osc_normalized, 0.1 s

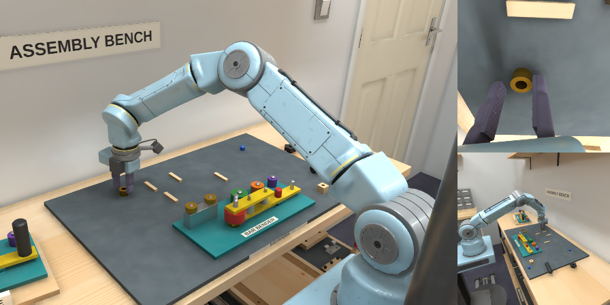R 688 127 37, 0 0 -100, -97 -25 0, 33. Base. Camera -161 614 622, 64 -63 -44, -68 -73 5

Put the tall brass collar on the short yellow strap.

[0.001, 0.001, -0.014, 0.000, 0.000, 0.000, 0.07, 0.000, 0.000, 0.000]
